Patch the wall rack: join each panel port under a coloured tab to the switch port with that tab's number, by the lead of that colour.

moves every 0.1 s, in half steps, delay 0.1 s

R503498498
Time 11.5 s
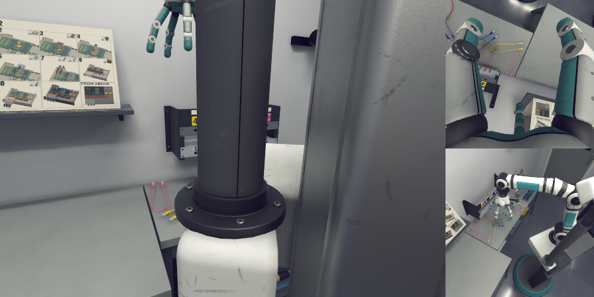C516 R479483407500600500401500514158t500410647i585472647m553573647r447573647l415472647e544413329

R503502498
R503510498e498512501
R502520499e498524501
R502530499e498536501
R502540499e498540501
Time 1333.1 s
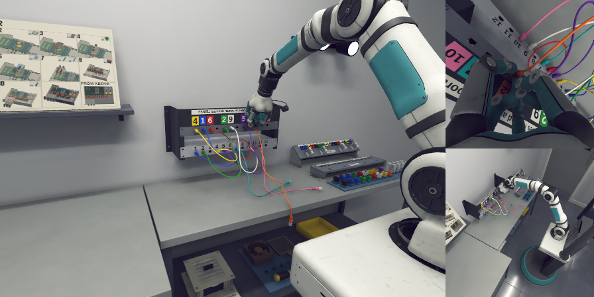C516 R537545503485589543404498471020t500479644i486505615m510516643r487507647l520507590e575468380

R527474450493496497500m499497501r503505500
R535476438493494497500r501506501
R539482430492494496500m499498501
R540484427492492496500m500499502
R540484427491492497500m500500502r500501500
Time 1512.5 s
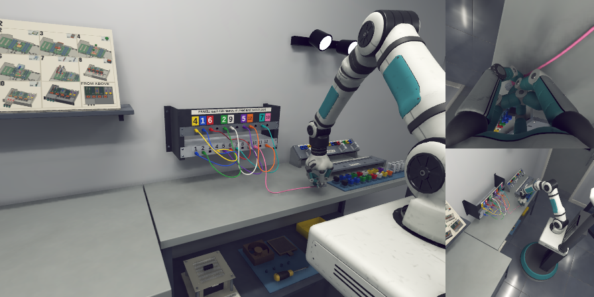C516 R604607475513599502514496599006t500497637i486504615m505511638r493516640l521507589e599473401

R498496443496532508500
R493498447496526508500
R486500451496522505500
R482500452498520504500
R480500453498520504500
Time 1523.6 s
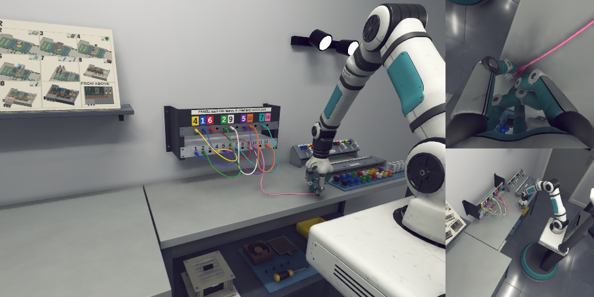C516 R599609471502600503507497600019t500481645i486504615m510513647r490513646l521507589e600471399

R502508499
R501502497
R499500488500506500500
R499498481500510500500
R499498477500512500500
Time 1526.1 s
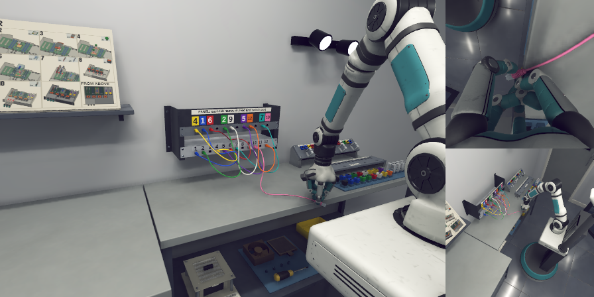C516 R596611456503600503537496593018t500481645i486504615m510513647r490513646l521507589e598466394

hold
hold
Rt500496500m504505500r496506501
hold
Rm504505500
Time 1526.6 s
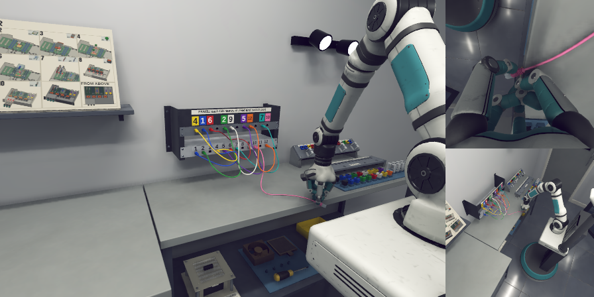C516 R596611456503600503537496593019t500481645i486504615m510513647r490513646l521507589e598466394

Rm503504500r498503500
hold
hold
Rm500501500
Rt500499501
Rt500497502
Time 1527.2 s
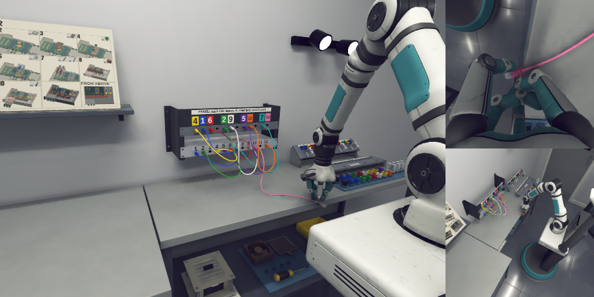C516 R596611456503600503537496593033t500475646i486504615m514520647r486519647l521507589e598466394

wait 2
R502492499
R502486499
R501478497
R501476497
R501478497505504504500
R499484496513510508500
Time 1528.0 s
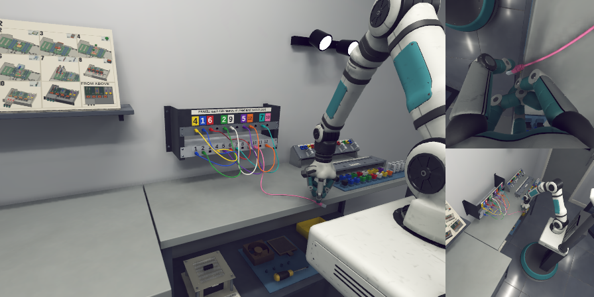C516 R596607456503600503537496593034t500474647i486504615m514520647r486519647l521507589e598464391

R500488493516512509500
R500490493516512509500
R500496493521516510500
R499502491526520509500
R498504489527520508500
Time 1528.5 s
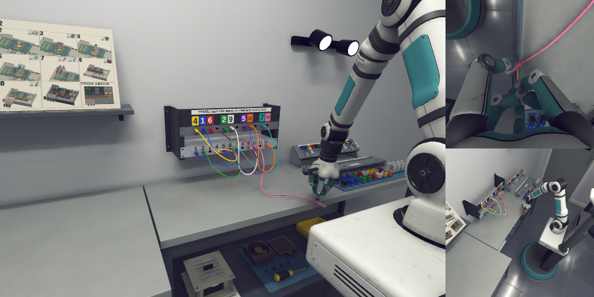C516 R596604455497599515546489588034t500474647i486504615m514520647r486519647l521507589e600460385

R496502491527518504500
R497504488526518499500
R495504489525516498500
R496504491524514493500
R494504492525512490500
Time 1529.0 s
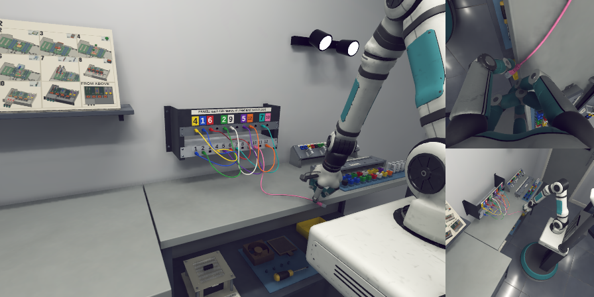C516 R595605454499591541562469572034t500474647i486504615m514520647r486519647l521507589e599458381

R496504491523512487500
R494504492522510485500
R496504491521508481500
R496504491520508479500
R494504492519506475500
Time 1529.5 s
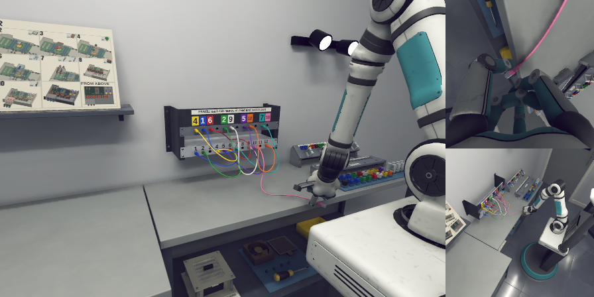C516 R594606452514580558563447557034t500474647i486504615m514520647r486519647l521507589e592460383

R494506492518504473500
R494506492519504470500
R496504491516504470500
R498502494511502481500
R501500497
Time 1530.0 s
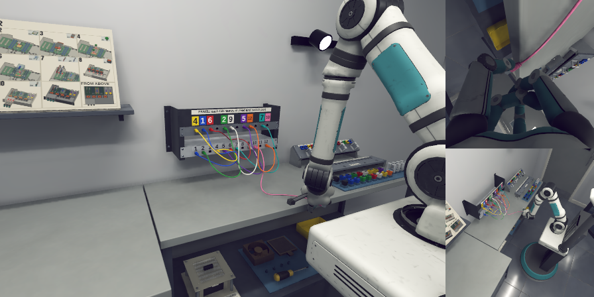C516 R593607451533565568551427545034t500474647i486504615m514520647r486520647l521507589e578468391

hold
hold
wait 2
R503500501
hold
hold
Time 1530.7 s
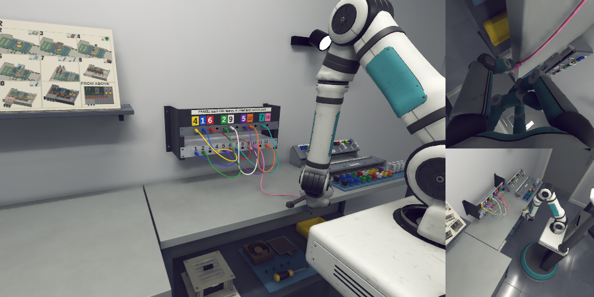C516 R593608450537561570547422542034t500474647i486504615m514520647r486520647l521507589e577469392

hold
R505504504
R508512509
R512516514499502498500
R510516515
R509514513499502498500
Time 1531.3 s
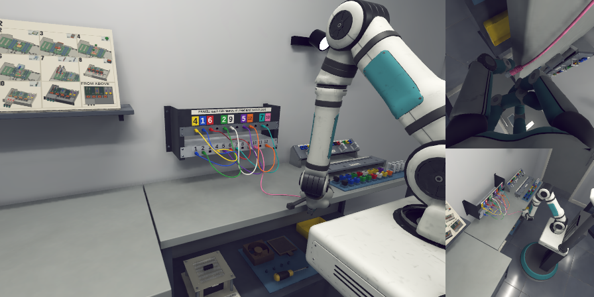C516 R594610453538561570547422542034t500474647i486504615m514520647r486520647l521507589e577471395

R510512510
R508510509
R506506506
R504502502
R503500501502500499500
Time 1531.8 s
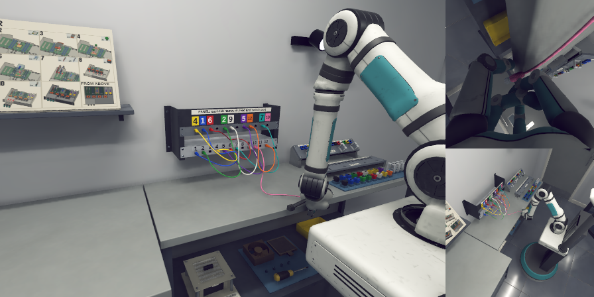C516 R596613455539561569547422542034t500474647i486504615m514520647r486520647l521507589e577475398

hold
hold
hold
Rt500510500m495493500r505493500
Rt500518496m492488495r509488494
Rt500527486m489485491r511485491
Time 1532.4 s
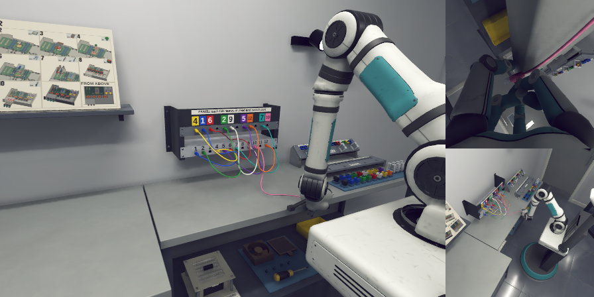C516 R596614455539560570546422541026t500479647i486504615m512517647r487517647l521507589e577475399

Rt500529479m490485490r511486490
Rt500528474m490486489r510486489
Rt500527469m491486488r509485489
Rt500526472r508483488
Rt500522476
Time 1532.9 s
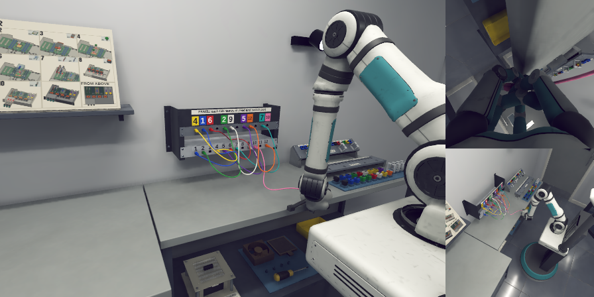C516 R596614455539560570546422541000t500500635i486504615m505510641r493510643l521507589e577475399

Rt500521477
hold
hold
hold
hold
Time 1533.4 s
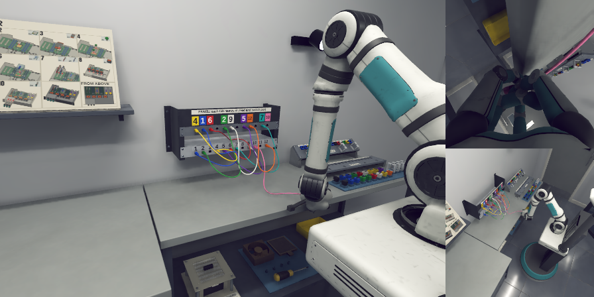C516 R596614455539560570546422541001t500501635i486504615m505510641r493511643l521507589e577475399

hold
R502496499
R502494499
R502492499
R501490502
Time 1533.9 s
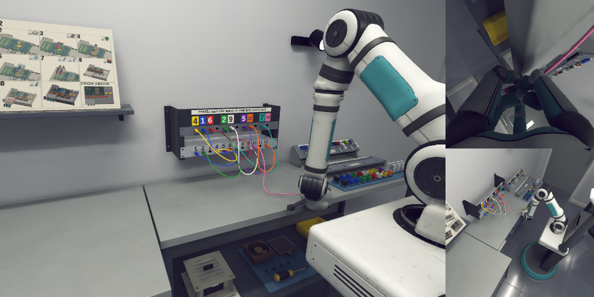C516 R596613455539560570546422541002t500502635i486504615m505511641r493511643l521507589e577475398

R501486502
R500484500
R500480500
R501480502
R503488501
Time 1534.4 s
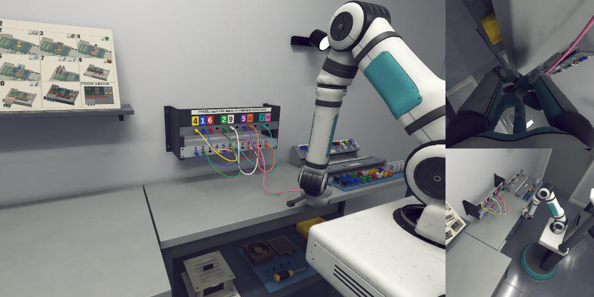C516 R596609456539560570546422541001t500502635i486504615m505511641r493511643l521507589e578472396

hold
R502498499
hold
hold
hold
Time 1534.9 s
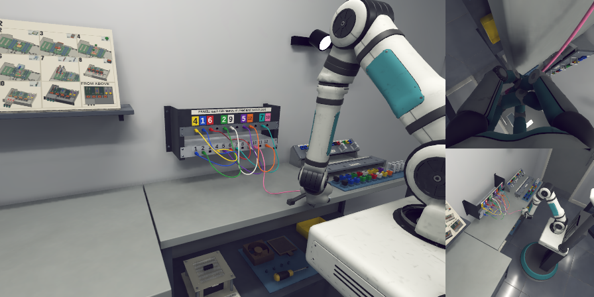C516 R596608456539560570546422541002t500502635i486504615m505511641r493511643l521507589e579470394

hold
hold
R502504499
R503508498
R503512498
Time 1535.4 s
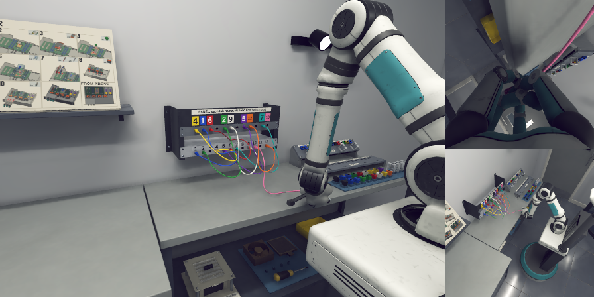C516 R596609456539560570546422541002t500502635i486504615m505511641r493511643l521507589e579471395

R502514499
R502514499
R502512499
R502508499
R502506499
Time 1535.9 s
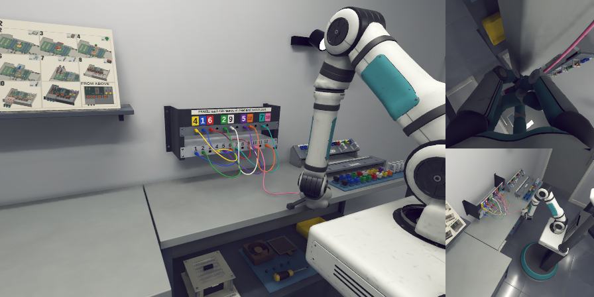C516 R596612456540560570546422541002t500502635i486504615m505511641r492511643l521507589e577474398

hold
hold
hold
hold
hold
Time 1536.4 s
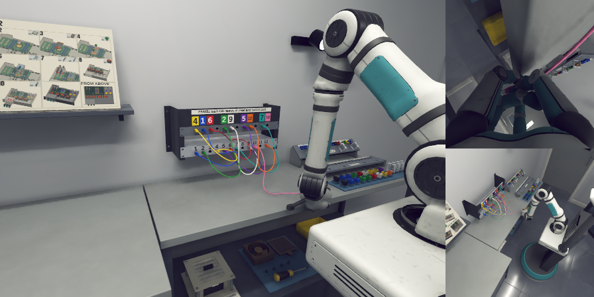C516 R596613456539560570546422541002t500502635i486504615m505511641r492511643l521507589e577475398

hold
hold
Rt500501497
Rt500489503
Rt500489503
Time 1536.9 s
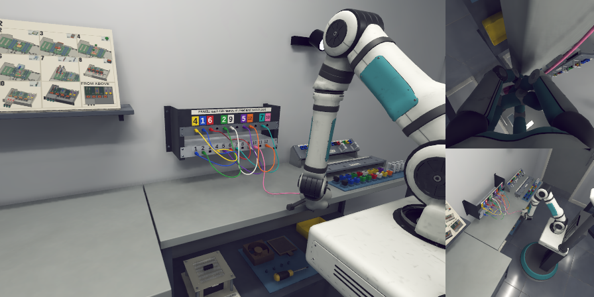C516 R596613456539560570546422541000t500499636i486504615m505509641r493509642l521507589e577475398

Rt500489503
Rt500489502
Rt500491501
hold
hold
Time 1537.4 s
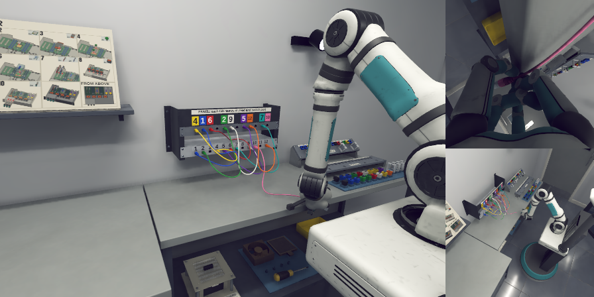C516 R596613456539560570546422541003t500483638i486504615m505499636r494500637l521507589e577475398

hold
hold
Rt500500501m493497499r507499500
Rm504513508r497513507
Rt500499501
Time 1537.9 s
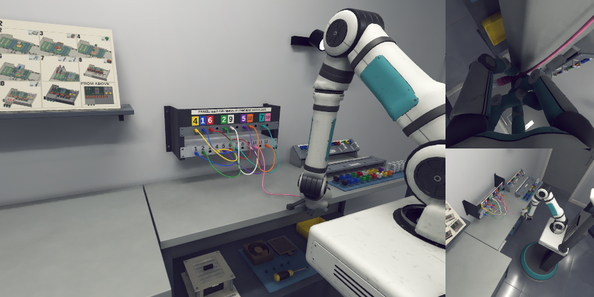C516 R596613456539560570546422541004t500481639i486504615m505499637r493500639l521507589e577475398

Rt500499501r498511504
Rt500499501m506510504r496510503
Rt500499502m507509504r495509503
Rt500499502
Rt500498503
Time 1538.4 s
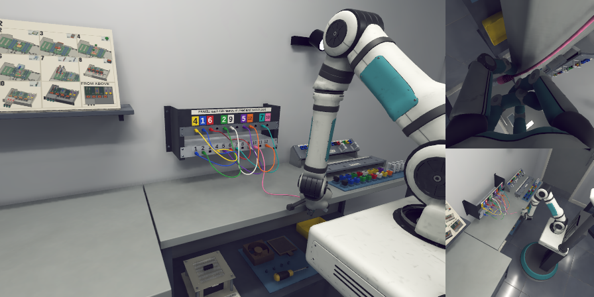C516 R596613456539560570546422541025t500480641i486504615m512517645r488517646l521507589e577475398

Rt500499501
Rt500498498m500501500
R502498499t500492500r499500500
Rt500489500
Rt500497502
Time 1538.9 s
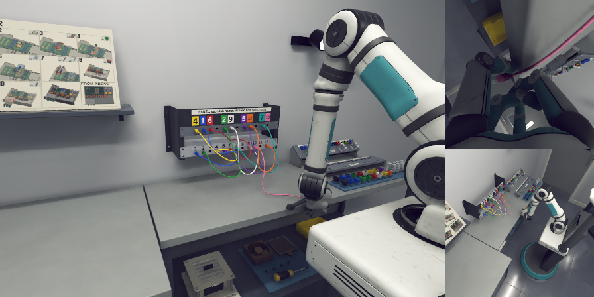C516 R596613456539560570546422541033t500475642i486504615m514519646r486519646l521507589e577475398

Rt500500504
Rt500503504
hold
R502500499
R501502497499500503500t500502500
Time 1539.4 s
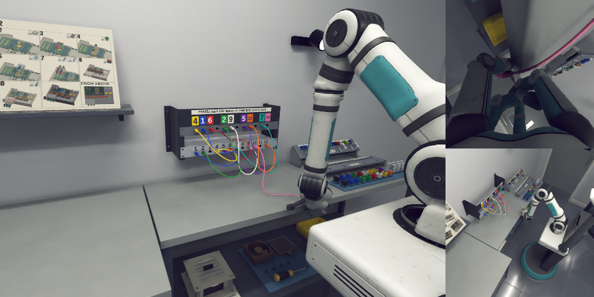C516 R596613456539560570546422541034t500473647i486504615m514519646r486519646l521507589e577475398

R500506493500502507500t500503499
R500508490503502512500t500502499
R501508487504504517500t500499500
R504506485506504523500
R506504484505504525500
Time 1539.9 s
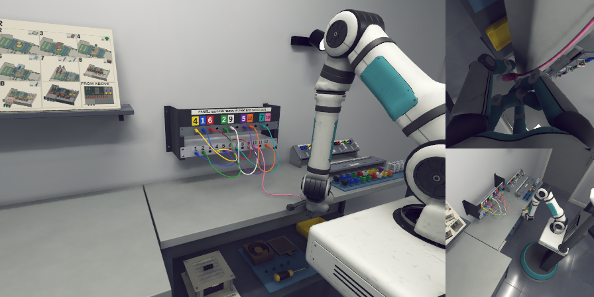C516 R595615454535562570555426539033t500475646i486504615m514519646r486519646l521507589e578475399

R507502486507504524500
R505502489506502520500
R503500493503500512500
R502500496501500504500
hold
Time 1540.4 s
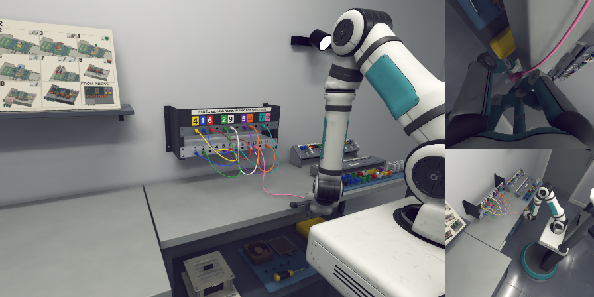C516 R596616451525565572568435535033t500474647i486504615m514519646r486519646l521507589e582474399

hold
hold
R503496498497500502500
R503496498496498505500
hold
R502498499498500501500
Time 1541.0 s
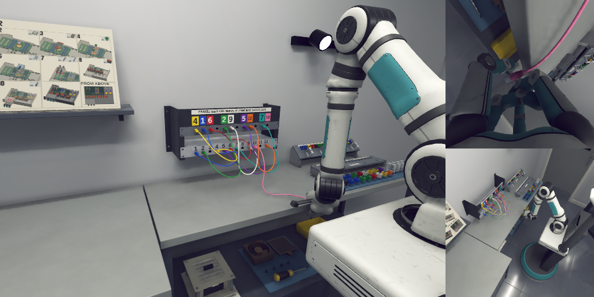C516 R596616451524566571569437536033t500474647i486504615m514519646r486519646l521507589e584473399

hold
hold
Rt500510500m495493500r505493500
Rt500518497m491488495r509488495
Rt500527486m489485490r511486490
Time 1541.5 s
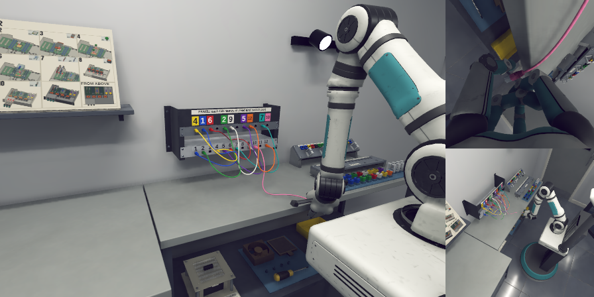C516 R596616451524567570569437536031t500475647i486504615m513519647r486519647l521507589e584472398

Rt500529479m490486490r511486490
Rt500527476m490487488r510487488
Rt500523476m490487488r510487488
Rt500524476m490487488
Rt500524477m490487488
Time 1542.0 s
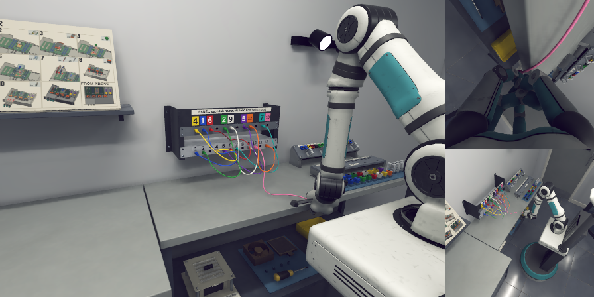C516 R596616451524567570569437536000t500499638i486504615m506508640r494508640l521507589e584472398

Rt500524477r510487488
Rt500524478r510487488
Rm491487488
Rr509487488
Rm491486488
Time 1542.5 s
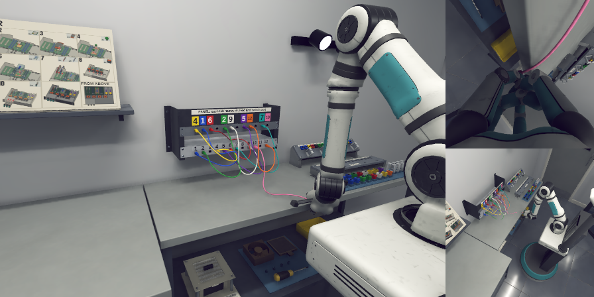C516 R596616451524567570569437536001t500502638i486504615m506510641r494510641l521507589e584472398

Rm491486488r509486488
Rt500503498m502501503r498501503
Rt500485504m508509506r492509506
Rt500485504
Rt500485504m506507503
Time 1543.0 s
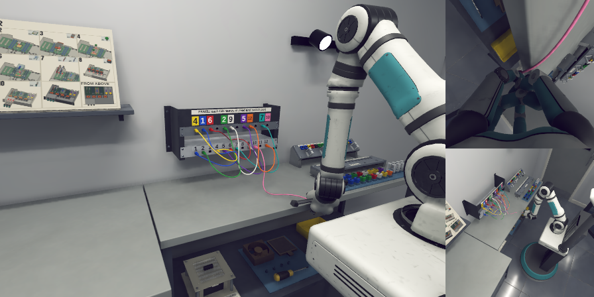C516 R596616451524567570569437536005t500500639i486504615m508513644r491513644l521507589e584472398

Rt500485503
Rt500488501
Rt500492500
Rt500498498
Rt500502497
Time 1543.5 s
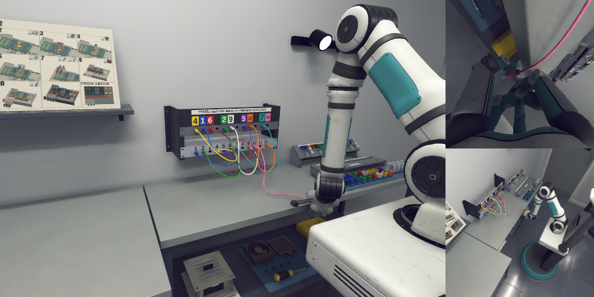C516 R596616451524567570569437536031t500478643i486504615m514520647r486519647l521507589e584472398

Rt500502498
Rt500495504
Rt500494506
hold
hold
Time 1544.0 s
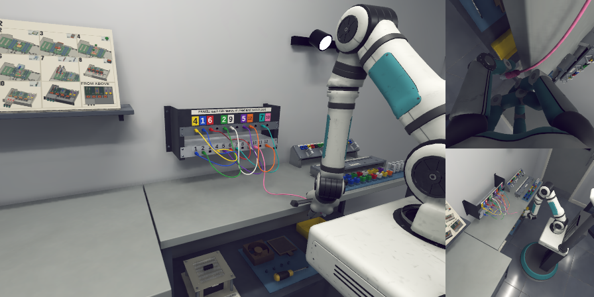C516 R596616451524567570569437536033t500474646i486504615m514520647r486519647l521507589e584472398

R502502499507504500500
R501506497512508499500
R501510497513510498500
R501508497513512498500
R501508497513512498500
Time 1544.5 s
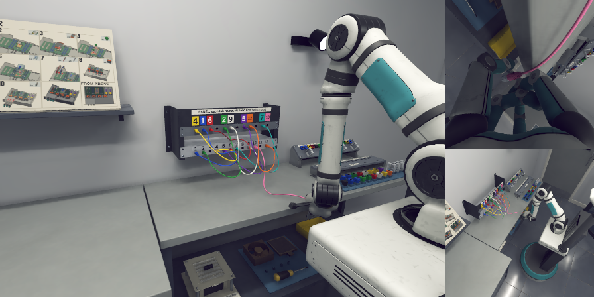C516 R596617451528562573570435529034t500474647i486504615m514520647r486519647l521507589e580476401

R502506496513510498500
R502504496509506499500
hold
hold
Rt500510500m496495500r504495500
Rt500508502
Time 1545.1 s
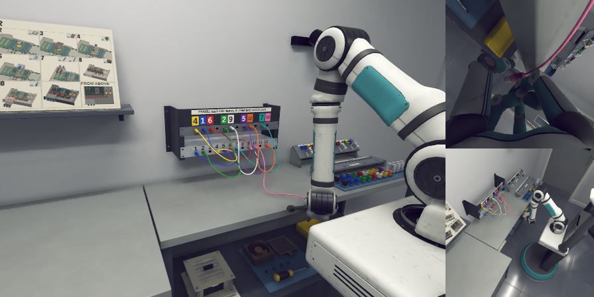C516 R596618451534555576571432518034t500474647i486504615m514520647r486519647l521507589e574482404

Rt500508501m496495500r504495500
Rt500511499m496494500r504495500
Rt500512497m496494500r504495500
Rm496494500r504494500
Rt500507498m496494499r504494500
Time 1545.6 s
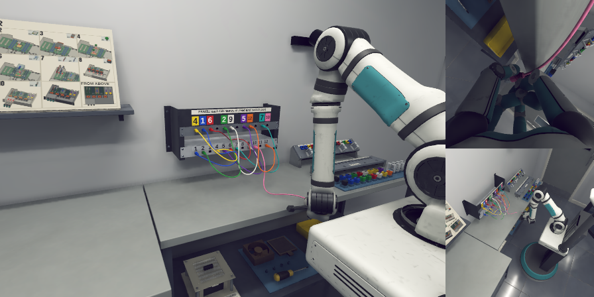C516 R596618451534555576571432518012t500489647i486504615m509513647r491513647l521507589e575482404

Rt500513492m496494498r503494499
Rt500515491m494492496r503492498
Rm494491495r504490496
Rm494490495
hold
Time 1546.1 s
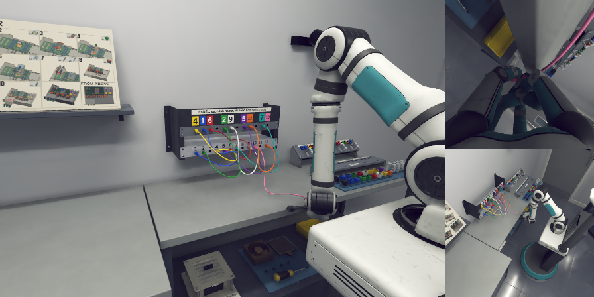C516 R596618451534555576571432518007t500493646i486504615m506510648r492513651l521507589e575482404

Rt500515490m493488492r504491495
Rt500521486r508487493
Rm493488492
hold
Rt500518488m493486492r507485492
